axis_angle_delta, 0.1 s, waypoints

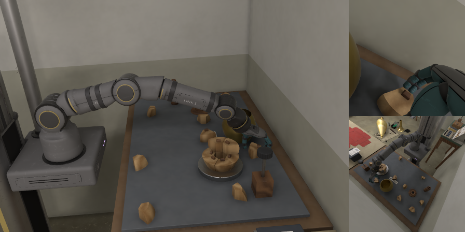R 727 -28 46, 4 24 -97, 97 -23 -2, 55, tips 12 5 104, 18 73 105, 3 73 105. Base. Camera 427 -1000 694, 2 89 -46, 100 -5 -5

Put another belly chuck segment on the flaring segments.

position: 0.0 0.0 -0.7; rotation: -0.20 0.98 0.00 0.5; gripper: 4.1; thumb: 0.1 0.8 0.0; index: 0.0 -0.8 0.0; middle: 0.0 -0.8 0.0
base: 0.0 0.0 0.0
